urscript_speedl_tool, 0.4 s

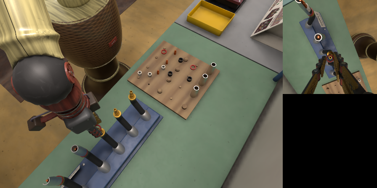R -161 509 143, 0 100 0, -49 0 87, 25. Camera 711, -4 90 44, 100 5 0

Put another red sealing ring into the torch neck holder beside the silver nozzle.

speedl(in_tool([0.000, 0.001, 0.013, -0.01, -0.01, 0.00]), a=5)
rq_move(218)
